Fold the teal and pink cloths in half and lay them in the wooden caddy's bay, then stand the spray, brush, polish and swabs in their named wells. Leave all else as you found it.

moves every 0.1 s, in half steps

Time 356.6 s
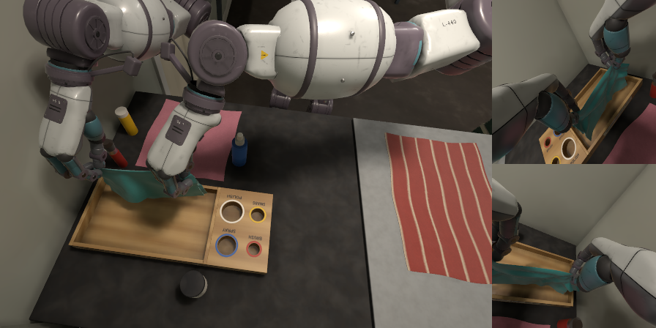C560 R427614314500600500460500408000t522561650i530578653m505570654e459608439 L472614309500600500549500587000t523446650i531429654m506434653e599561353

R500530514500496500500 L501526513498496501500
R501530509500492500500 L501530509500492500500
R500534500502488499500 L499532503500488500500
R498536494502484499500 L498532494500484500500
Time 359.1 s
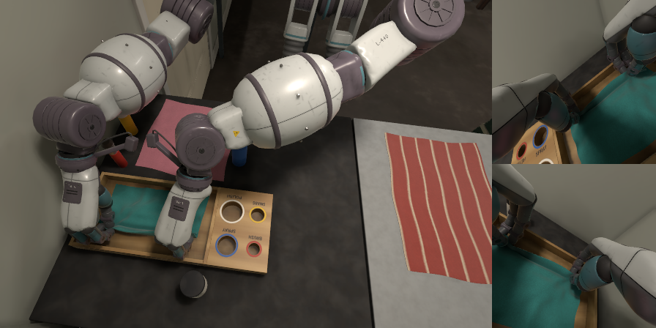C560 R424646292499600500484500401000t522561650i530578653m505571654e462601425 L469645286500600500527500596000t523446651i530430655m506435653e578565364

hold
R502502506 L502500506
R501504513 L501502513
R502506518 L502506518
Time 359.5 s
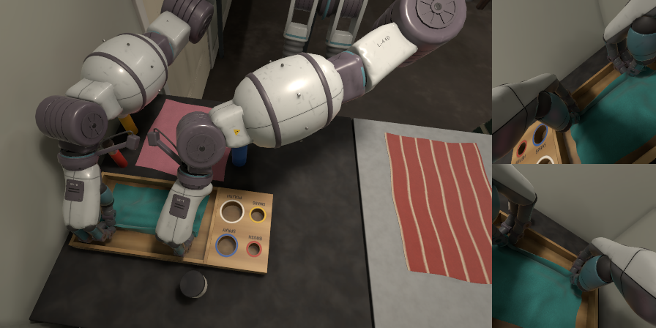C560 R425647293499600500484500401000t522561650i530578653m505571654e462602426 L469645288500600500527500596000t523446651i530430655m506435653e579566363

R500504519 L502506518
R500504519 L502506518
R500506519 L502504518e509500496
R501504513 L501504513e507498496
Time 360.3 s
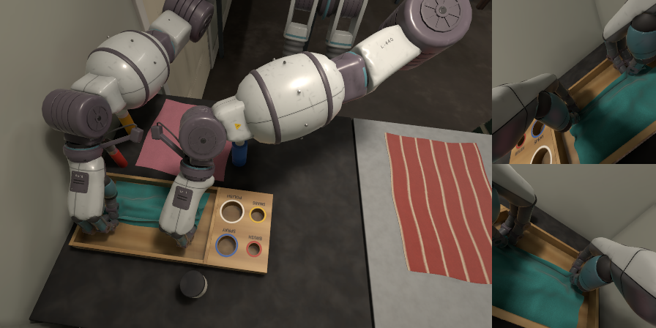C560 R425647297499600500484500401000t522561650i530578653m505571654e461605431 L470646292500600500527500596000t523446651i530430655m506435653e582567363

R499504503t502513494i499491498m501495498 L499498503t501485494i499515494m500503498
R500502507t500489502i500506501m500511501 L500498504t499507501i500496500m499485502
R499498510t499459505i500524502m500527502 L502496506t499534504i500473501m499466503
R498492508t499450504i500527501m500533501 L500490507t500540503i500467500m500463501
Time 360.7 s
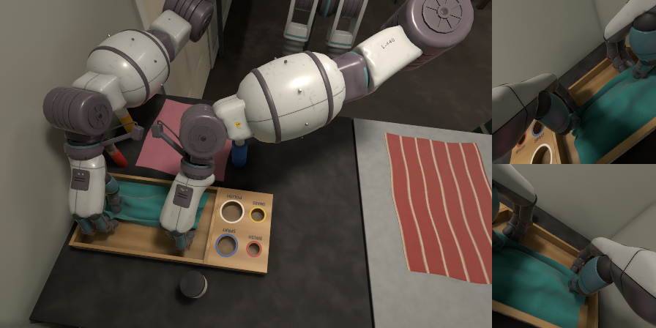C560 R425646299499600500484500401030t522539654i530592655m505588655e461605432 L470646293500600500527500596031t522464654i530415656m505412656e582567362

R500478507t500457501i500524500m501527500 L499476510t500538501
R501464513t500470497i500513499m501516499 L503464515500498500500t499522499i500483499m500485499
R507448533499496498500t500488498i500505499 L507450533500496500500t499510499i500491499
R512444556501494497500t499497499i500502500m500503500 L511444555500494500500
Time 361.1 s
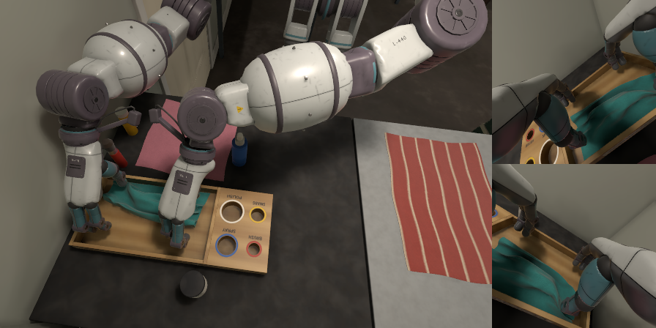C560 R426640302500600500485500401086t522503653i530610654m506609655e459606435 L470639297500600500525500597081t521493654i530392655m506392655e587566360

R518464584502494499500t499503500 L518462579e545502485
R523486602 L522486597502496499500e547512489
R526502611502500499500i500499500 L528502606502500499500e546522494
R526502611 L526502607e542524499
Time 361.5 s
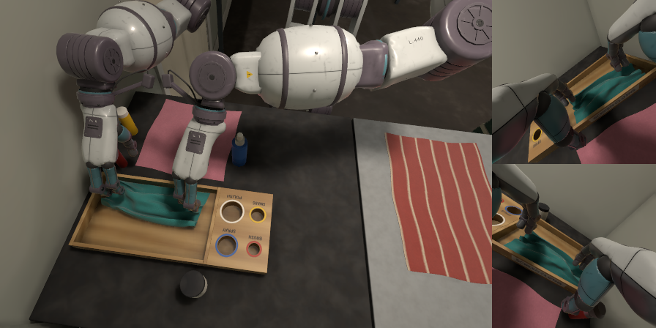C560 R431635324499600500487499401083t521506653i530610654m506610655e457612454 L476634318499600499523501597083t521493653i530390654m505390655e597569358

R527498609502502499500 L525498605e535520503
R528502610 L526504607503502498500e529524508
R526502611502504499500e514520603 L526504607503504498500e526524507
R526500611e517518603 L525502605e522522508
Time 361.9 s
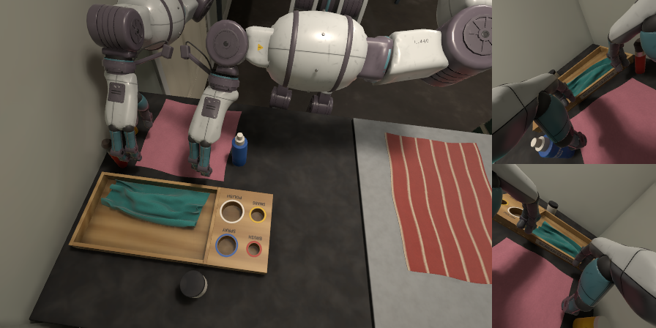C560 R436635347499600499485499401083t521506653i530610654m506610655e458617476 L481634339498600499525501597083t521493653i530390654m505390655e604573359

R528502610 L526502607501504497500e515524509
R526504607503502498500 L527506604e512524511
R523522595503498498500 L521522591502498499500e505530518
R518540576502494499500 L516542573503494498500e496536524
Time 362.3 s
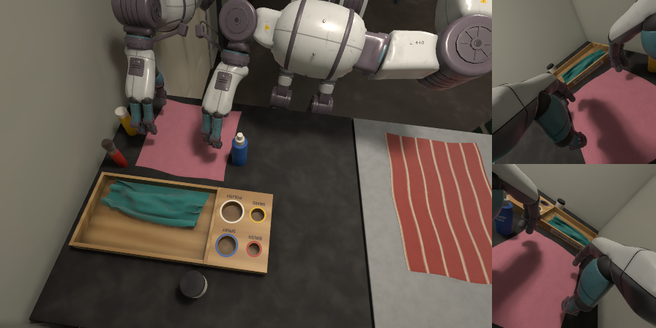C560 R442637367499600499486499401083t521506653i530610654m506610655e462619497 L486636359498600499525502597083t521493653i530390654m505390655e607579361

R509550544502494499500 L508550542503494498500e495532522
R503544515 L503546515e495520515
R499528498 L500528500
hold
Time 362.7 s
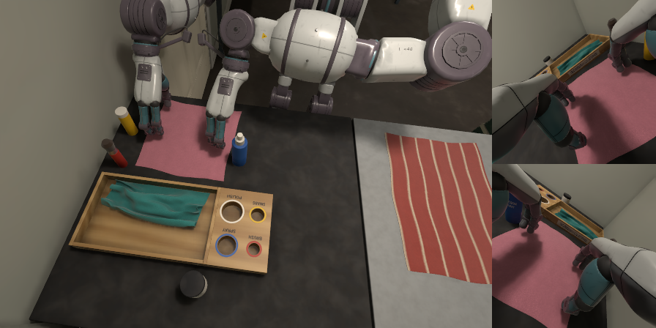C560 R442645371500600500488500401083t521506653i530609654m506610655e465619504 L487644363500600500523500597083t521493653i530390654m505390655e607583364

hold
hold
L500500500
hold
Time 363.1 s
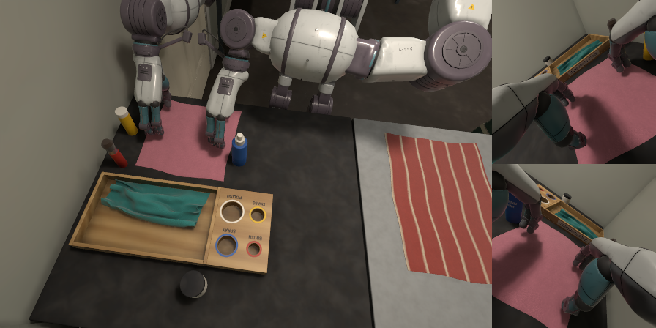C560 R442645371500600500487500401083t521506653i530609654m506610655e465619504 L487644363499600500523500597083t521493653i530390654m505390655e607583364

L501502497
hold
hold
hold
R499494487t500504500i500496500m500497500 L497494488t500495500i500504500m500504499
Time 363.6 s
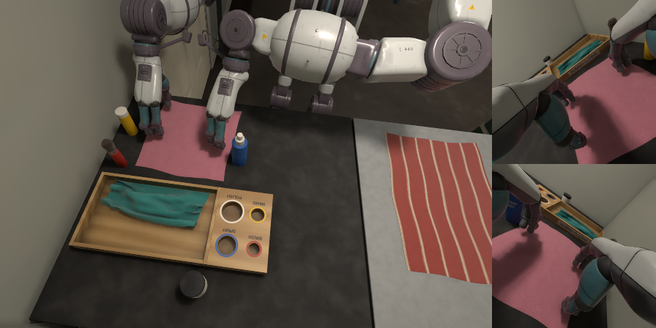C560 R442645371500600500487500401083t521506653i530609654m506610655e465619504 L487644362499600500523500597083t521493653i530390654m505390655e607584364

R495488474t500508500i500492500m500493500 L495488474t500491500i500508500m500507499
R493480459t500511500i500490500m500490500 L493482459t500488500i500510500m500510500
R491478449t500511500i500489500m500489500 L493480452t500488500i500511500m500510500
R491472437t500511500i500489500m500489500 L491474442t500490500i500511500m500511500e498474482
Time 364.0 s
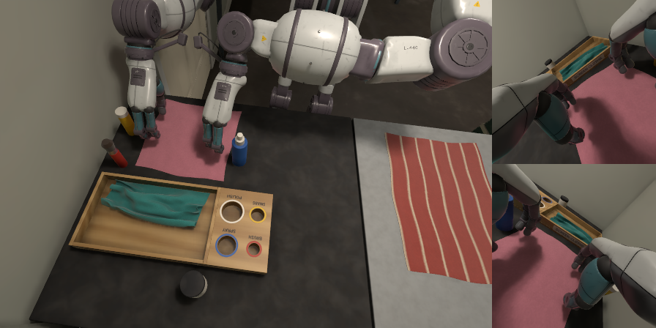C560 R441640362500600500487500401059t521518653i530597654m506598655e463619496 L485640354500600500523500597057t521480653i530403654m506402654e607581363

R489470431t500510500i500489500m500489500 L491472434t500491500i500511500m500511500e497468481
R486472426t500509500i500489500m500489500 L488472429t500492500i500511500m500511500e494470483
R484476423t500509500i500489500m500489500 L486476426t500491500i500511500m500511500e490474488
R480484420t500509500i500489500m500489500 L480482425498498501500t500491500i500505500m500505500e484476489
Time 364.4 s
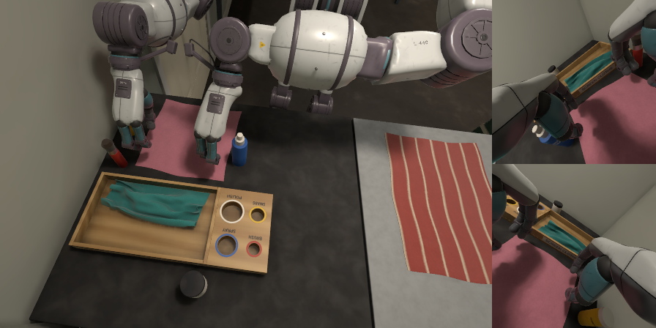C560 R438635346500600501487501401033t521530653i530583655m506584655e459617480 L483635339500600500523500597033t521470653i530417655m506416654e605575359

R475488421498502501500t500509500i500489500m499489500 L480486425498496501500t500497500i500505500m500505500e478478492
R474492422t500510500m499489500 L477492424498496501500t500497500i500503500m500504500e475482495
R474494422t500510500i500495500m500494500 L476494425498496501500i500502500m500501500e470482498
R474498422t500501499m500498499 L474498426498496501500t501489497i500506498m500503499e466482498
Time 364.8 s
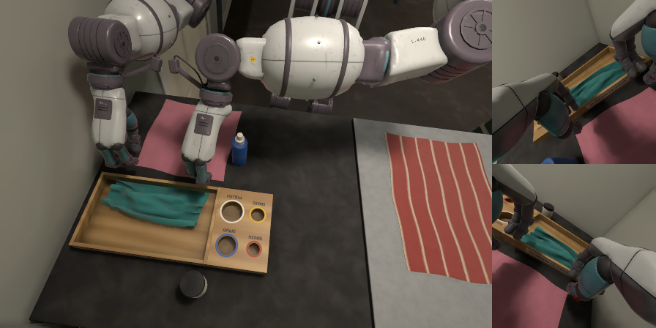C560 R433634330500600501487501401011t521541653i530573655m506573655e457614463 L478633323500600500520500598026t522465653i530420654m506419654e600571358

R469498422498502501500t501508497i500491498m500495498 L471498426498496501500t500498500i500501500m500501500
R467500423t500501500i500498500m500499500 L470500427t500496499i500503500m500502500
R468502428 L470502431t500492498i500506499m500503499
R473510439t499499502 L473506444t500502500i500498500m500499500
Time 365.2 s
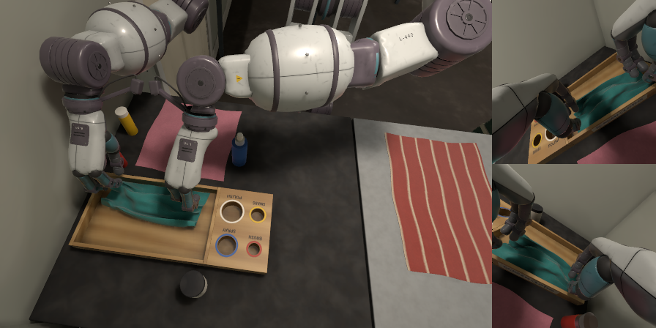C560 R426634315500600501486501401008t521543653i530571655m506571654e456609447 L472634309500600500519500598013t522457651i530426653m506422654e591567359

R477516453t500502499i500498499m500499499 L478514455i500496501e467490507
R483520466t501512496i500492497m500496498 L484518468t499507502m500498501
R489524476t500502500i500501500m500501500 L488522477
R495530489m500501501 L495528489
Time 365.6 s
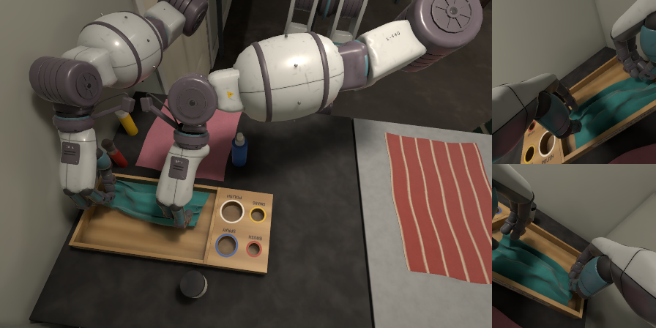C560 R423639308500600500486500401001t522548652i530568653m506570654e456606440 L468638302500600500519500598024t521464653i530420655m506420654e585566361

R498528497m500502501 L498528497
R498518501t500498501 L500516500
R500506500
hold
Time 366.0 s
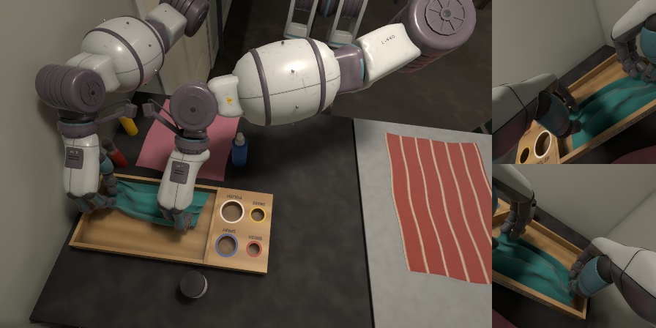C560 R422642308500600500486500401006t521545653i530571654m506571654e457607440 L468640302500600499519501598024t521464653i530420655m506420654e584568362

L501502502
hold
hold
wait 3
R500506500 L500506500
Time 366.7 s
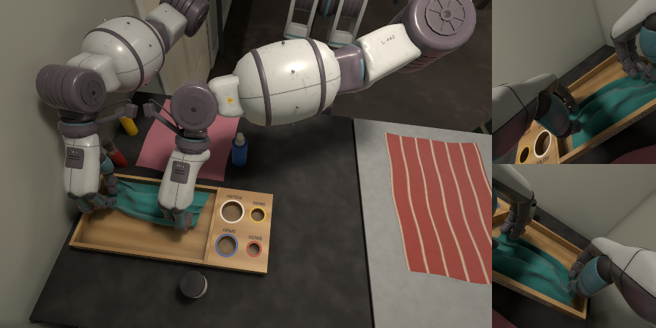C560 R423642308500600500486500401006t521545653i530571654m506571654e457607440 L468641302500600499519501598024t521464653i530420655m506420654e584568362

R499518498 L500518500
R499528498 L500528500
R501530497 L499530498
R501524497 L500522496
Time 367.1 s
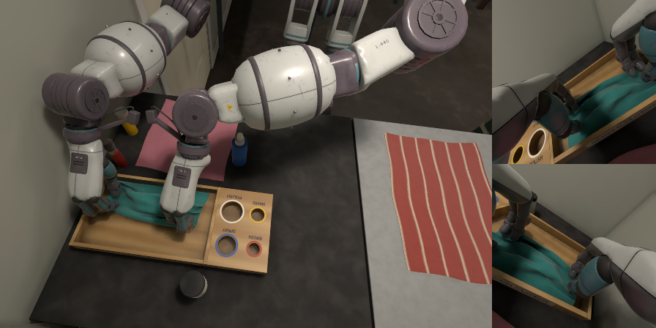C560 R422646307500600500486500401006t521544653i530571654m506571654e458607440 L468646302500600499519501598024t521464653i530420655m506420654e583570364

R502516499 L501516497
L500510500
R500512500 L500512500
L499510498502500499500
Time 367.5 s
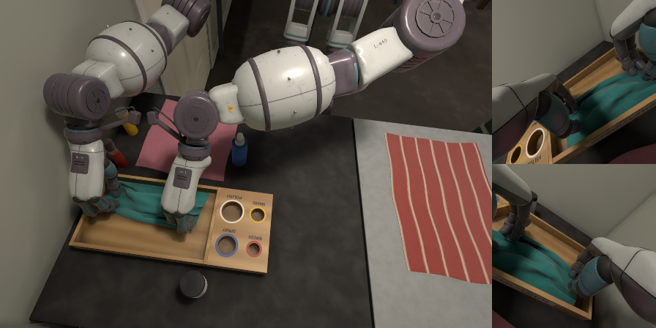C560 R423646307500600500486500401005t521545653i530571654m506571654e458607440 L468647302500600499519501598023t521463653i530420655m506420654e582570364

R500510500502500499500
Rm500501501
Rt501499500 L500508500500500500500t501501500
R499508498
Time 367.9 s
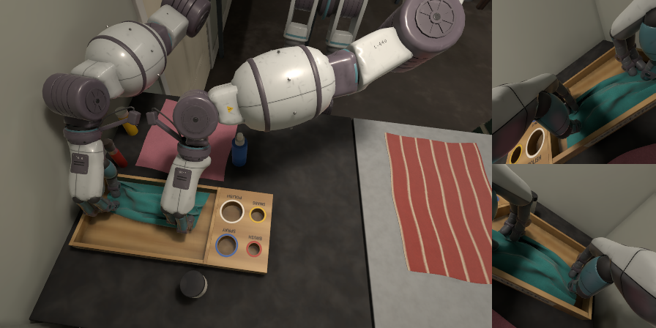C560 R423647307500600500486500401005t521545653i530571654m506571654e458607440 L468647302500600500519500598023t521463653i530420655m506420654e582570364

Ri500500501 L501506497
Rt502499501 Lt501501501
hold
R500508500 Lt501501501m501499501
Ri500501500
hold
R501508497t501499500 Lt501504500i500498500m500497500
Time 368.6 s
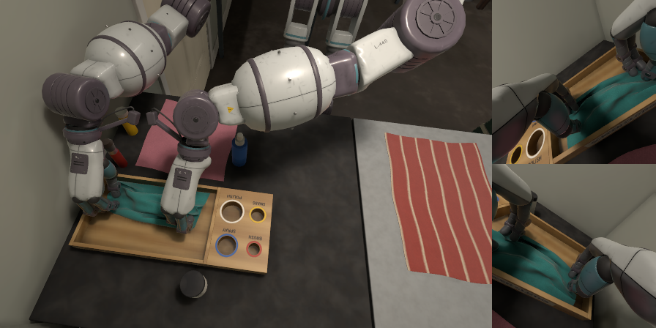C560 R422646307500600500486500401005t521545654i530571655m506571655e458607440 L468646302500600500519500598023t521464654i530420655m507421655e582570364

R499508491i500501500 L500506496t501508500i500494500m500492500
R499508487 L497506492t501513500i500491500m499487500
R499508484 L497506492t500517500i500489500m499484500
R499508484 L497506492t500519500i500489500m499483500
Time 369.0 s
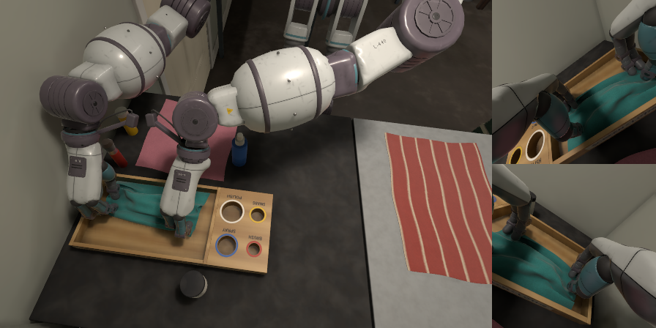C560 R422646306500600500486500401007t522544654i530571655m506571655e458606438 L468646301500600500519500598038t522471653i530414655m506412654e581570364

R499508484 L497506492t500516499i500490500m500487500
R499508484m500502501 L497506492i500492500
R499508484t501501499 L499506491
R499508484t500502499 L498506489t500493500i500502500m500499500
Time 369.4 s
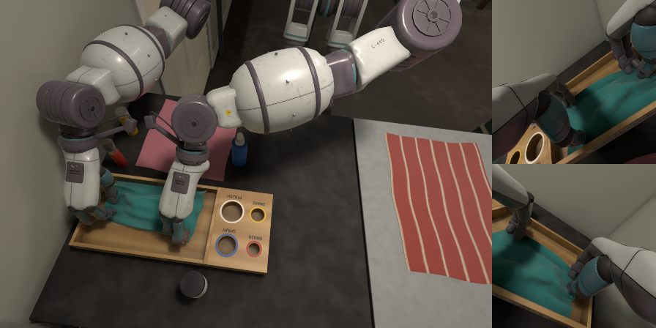C560 R422646303500600501486501401007t522544654i530571655m506571655e459605434 L468647300500600500519500598066t522487652i530404655m506398654e580570365

R497508485 L498506489t500479499i500511499m500504500
R499508487i500501500 L499506491t501470497i500517498m500508500
Lt502472495i500516497m500509499
Lt501484497i500510498m500508499
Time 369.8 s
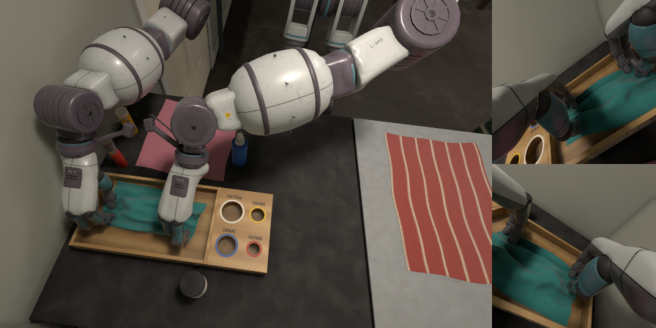C560 R422647300500600500486500401006t522545653i530571654m506571654e459604432 L468647298500600499519501598028t523460650i530419653m506405653e579569365

Rt500501500m500503501 Lt500498500i500503500m500505500
Lt499506503i500499501m500503501
hold
Lt499505502i500499501m500502501
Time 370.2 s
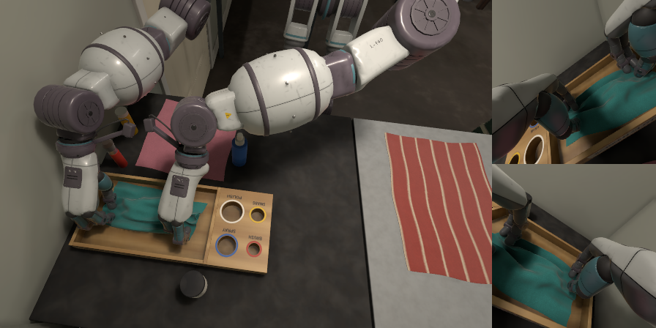C560 R422646300500600500486500401006t522545653i530571654m506571654e459604432 L468647298500600499519501598023t522459651i530421653m506410653e579570365

Lt499504501
Rt499500500
Lt500503501i500499501m500501501
Rt499500501 Lt500503501
R500504500t499496501i500505500m500506501 L500502500t500500501i500501500
R500492500t499492500i500509500m500510500 L500494500t500494499i500505499m500503500
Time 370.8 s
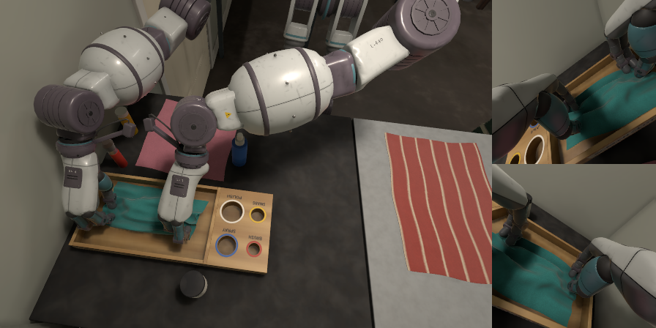C560 R422646300500600500486500401010t521543654i530574654m506574654e459604432 L468647298500600500519501598028t522464653i530420654m506412654e580569365

R499480503t500488500i500511500m500514500 L501486497t501491498i500507498m500504499
R500472504t501489500i500510500m500514500 L500482496t500494498i500504499
R502478511t501492500i500507500m500507500 L501486497t500499500m500502500
R505490518m500501500 L499494498t499510502i500491502m500502501
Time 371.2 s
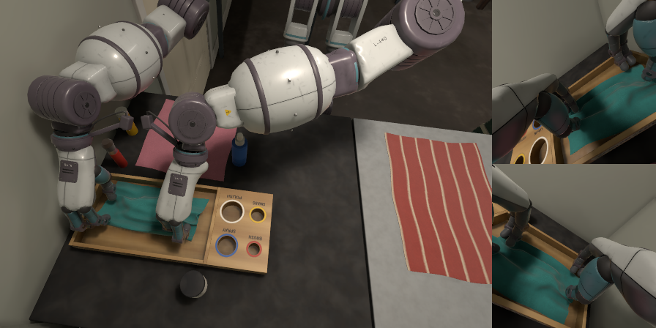C560 R422642301500600500486500401035t521531653i530586654m506588655e458604433 L468644297500600500519500598017t522458651i530425653m506416653e580568364

R504498521m500498500
R503502515 L499500498
R501504509t500499500 Li500498500
hold
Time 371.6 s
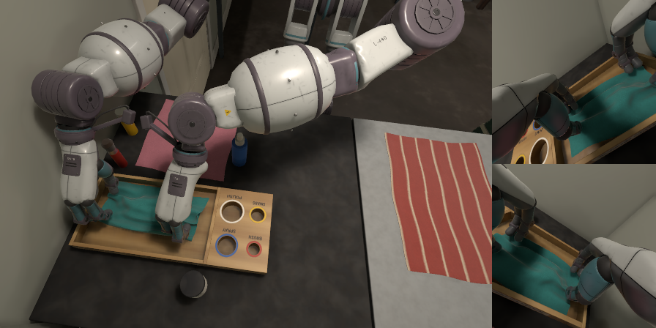C560 R423642304500600500486500401036t521530653i530586654m506587655e457605436 L467643297500600500519500598030t521467653i530417654m506417654e580568364

L500502500
hold
L500500500
R500506504 L500502500
R502512506 L500506500
R502518506498500501500 L498510501
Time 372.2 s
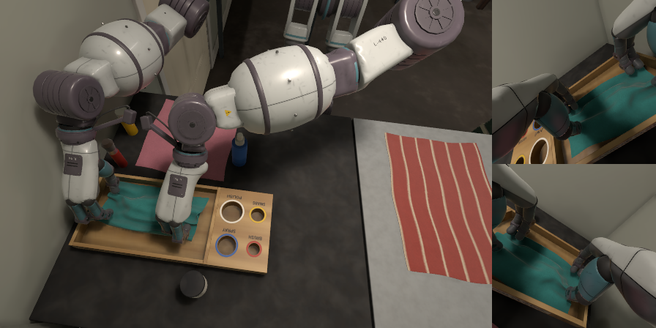C560 R423643305500600501486501401036t521530653i530586654m506587655e457606437 L467644297500600500519500598030t521467653i530417654m506417654e580568364

R501518502 L500508500
hold
hold
R500502500 L500502500
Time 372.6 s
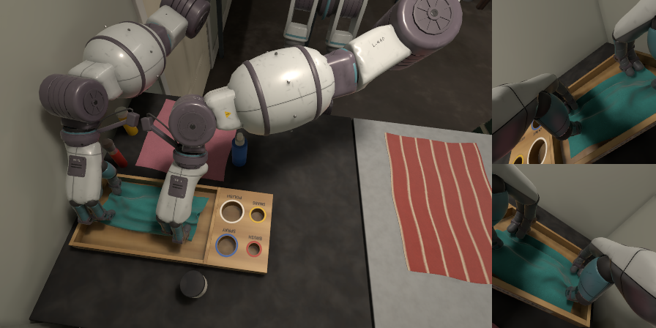C560 R423645305499600500486500401036t521530653i530586654m506587655e458606438 L467645297500600500519500598030t521467653i530417654m506417654e580569364

hold
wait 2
R500502500 L500502500
R500504500 L500504500
R500508500 L500506500
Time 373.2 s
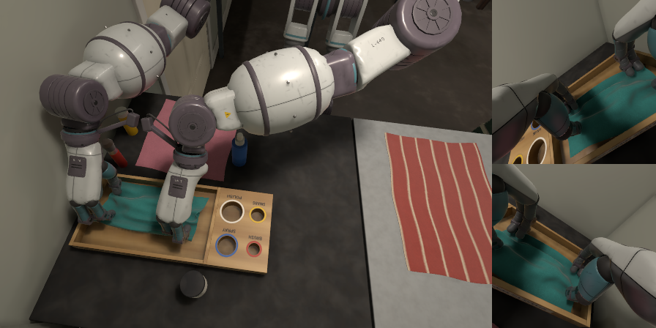C560 R423645305499600500486500401036t521530653i530586654m506587655e458606438 L467645297500600500519500598030t521467653i530417654m506417654e579569365

R500508500 L500508500
R500508500 L500508500
R500508500 L500508500
R500508500 L500508500
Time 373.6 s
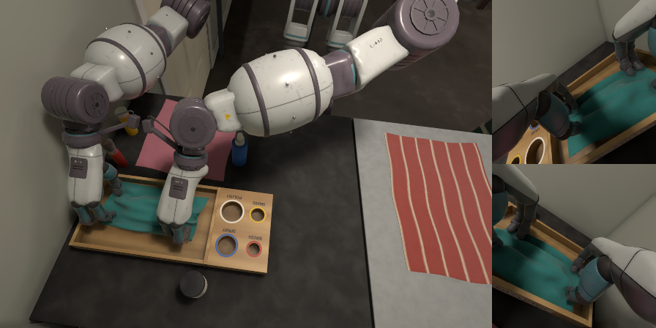C560 R423646305500600500486500401036t521530653i530586654m506586654e458606438 L467646297500600500519500598030t521467653i530417654m506417654e579569365

R500508500 L500508500
L500508500
R500510500
Lt500502501
R500508500
L499508498
Lt500503501
hold
